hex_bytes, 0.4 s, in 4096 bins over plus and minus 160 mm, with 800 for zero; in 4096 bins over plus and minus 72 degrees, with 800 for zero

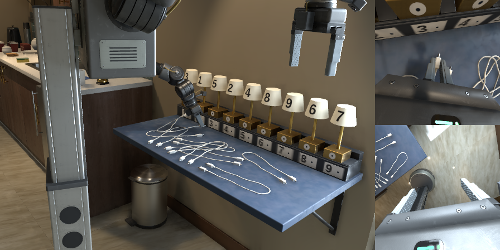R 280 112 752, 0 100 0, 35 0 -94, 110. L 88 555 1613, 43 89 14, 31 0 -95, 12. Base. Camera 604, 1 33 94, 100 -3 0

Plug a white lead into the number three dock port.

8008008008008008000008F087C8848BF800689FFF800800800
